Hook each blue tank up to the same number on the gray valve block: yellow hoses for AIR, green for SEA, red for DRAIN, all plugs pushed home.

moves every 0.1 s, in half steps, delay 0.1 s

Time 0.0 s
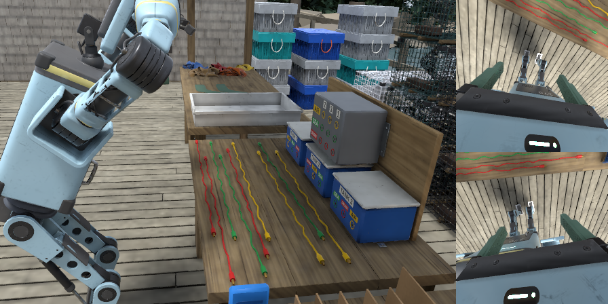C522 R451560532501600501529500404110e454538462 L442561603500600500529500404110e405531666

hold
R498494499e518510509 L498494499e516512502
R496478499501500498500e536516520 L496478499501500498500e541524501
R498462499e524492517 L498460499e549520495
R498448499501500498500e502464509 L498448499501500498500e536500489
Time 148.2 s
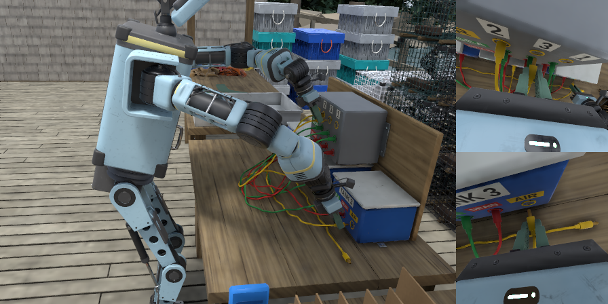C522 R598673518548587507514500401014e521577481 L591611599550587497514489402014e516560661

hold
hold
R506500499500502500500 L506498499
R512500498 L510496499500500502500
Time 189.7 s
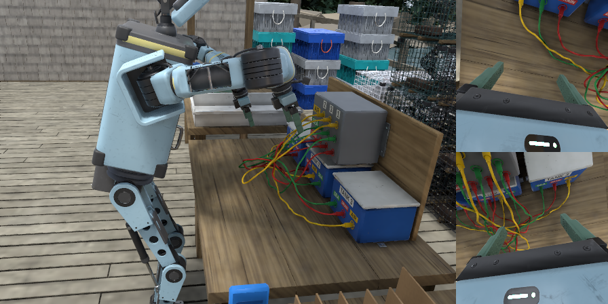C522 R560603560540591505514500401110e520543483 L530639676534594505513500401110e462561727

R472510410499500508500
R476508410499500508500
R481510417499500506500
R485508431499500504500
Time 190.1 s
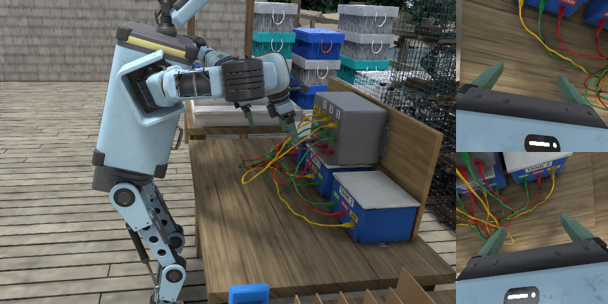C522 R553605540536593505514500401110e507546465 L530639676534594505513500401110e462561727

R488506450499500504500
R494504469
R498502488
hold
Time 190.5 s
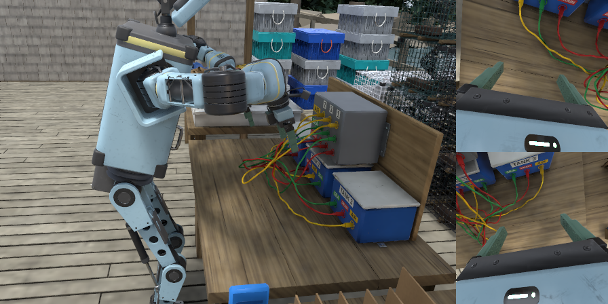C522 R551607528534594505514501401110e498551456 L530639676534594505513500401110e462561727

hold
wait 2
R502500500
hold
hold
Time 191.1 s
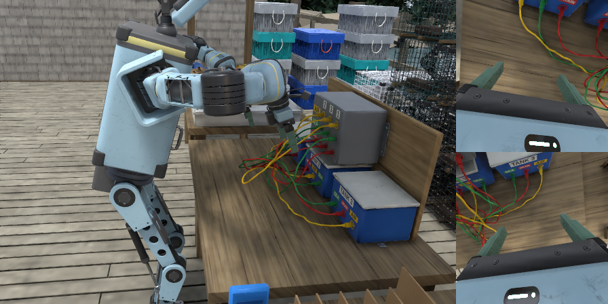C522 R551607528534594505514500401110e498551456 L530639676534594505513500401110e462561727

hold
hold
hold
hold
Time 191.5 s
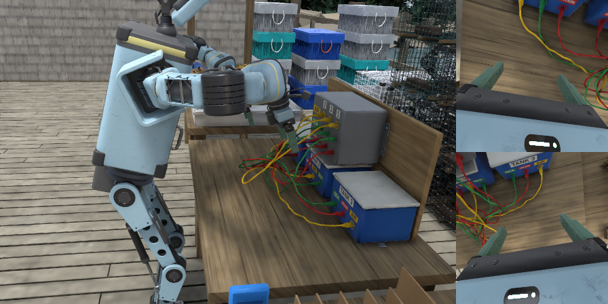C522 R551607528534594505514500401110e498551456 L530639676534594505513500401110e462561727

hold
hold
hold
hold
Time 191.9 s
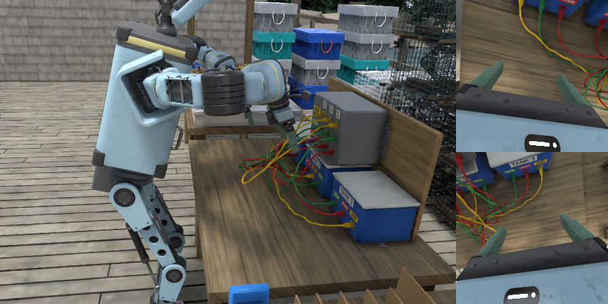C522 R551607528534594505514500401110e498551456 L530639676534594505513500401110e462561727

done
